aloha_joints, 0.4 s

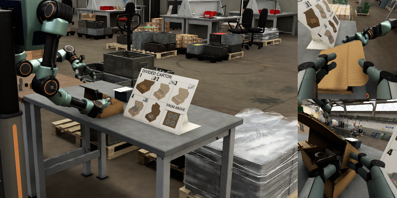R joints -20 -1 83 113 -41 -49, 440 -89 918, 79 60 -10, 61 -76 23, 7, tips 0 -14 146, 12 13 147, -12 7 146. L joints 3 -1 101 55 -98 12, 431 40 1022, 0 -82 -57, -100 0 0, 50, tips 0 34 146, 12 -33 146, -12 -33 147. Torso joints 875. Base. Camera -913 -1760 1548, 69 67 -28, 70 -71 1
[0.053, -0.018, 1.771, 0.959, -1.717, 0.209, 0.39, 0.000, 0.034, 0.146, 0.012, -0.033, 0.146, -0.012, -0.033, 0.147, -0.354, -0.024, 1.450, 1.974, -0.718, -0.860, 0.06, 0.000, -0.014, 0.146, 0.012, 0.013, 0.147, -0.012, 0.007, 0.146, 0.875, 0.000, 0.000, 0.000]

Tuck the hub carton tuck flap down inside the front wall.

[0.056, -0.036, 1.766, 0.940, -1.717, 0.205, 0.39, 0.000, 0.034, 0.146, 0.012, -0.033, 0.146, -0.012, -0.033, 0.147, -0.346, -0.023, 1.444, 1.959, -0.723, -0.855, 0.00, 0.000, -0.008, 0.144, 0.012, 0.005, 0.144, -0.012, 0.004, 0.145, 0.875, 0.000, 0.000, 0.000]
